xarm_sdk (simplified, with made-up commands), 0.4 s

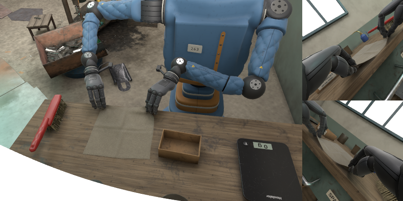R 462 -416 824, 52 24 -82, 74 35 57, 0, tips 17 42 123, 24 54 125, 6 52 124, -13 53 121. L 459 -211 824, 52 -24 -82, -74 35 -57, 0, tips 16 -40 123, 24 -53 125, 6 -52 125, -13 -53 121. Camera 1049 -83 1478, -69 -14 -71, -17 99 -4
right.set_servo_cartesian([461.8, -416.2, 823.7, 144.9, 0.3, 114.9])
right.set_gripper_position(0)
right.move_thumb(16.5, 42.3, 123.3)
right.move_index(24.1, 53.9, 125.3)
right.move_middle(5.6, 52.2, 124.5)
right.move_ring(-13.1, 52.5, 120.9)
left.set_servo_cartesian([459.5, -210.8, 824.1, -145.2, -0.1, -115.0])
left.set_gripper_position(0)
left.move_thumb(16.1, -40.2, 123.2)
left.move_index(24.0, -53.0, 125.3)
left.move_middle(5.6, -52.3, 124.5)
left.move_ring(-13.1, -53.1, 121.2)

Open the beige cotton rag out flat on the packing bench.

right.set_servo_cartesian([462.9, -416.0, 823.8, 145.0, 0.2, 114.9])
right.set_gripper_position(136)
right.move_thumb(16.7, 31.2, 123.5)
right.move_index(24.8, 62.2, 124.8)
right.move_middle(5.6, 63.2, 124.5)
right.move_ring(-13.4, 61.7, 121.0)
left.set_servo_cartesian([452.9, -210.5, 824.2, -144.8, 0.1, -114.5])
left.set_gripper_position(136)
left.move_thumb(16.9, -31.1, 123.5)
left.move_index(25.4, -62.8, 124.5)
left.move_middle(5.6, -63.3, 124.5)
left.move_ring(-14.4, -62.5, 121.2)
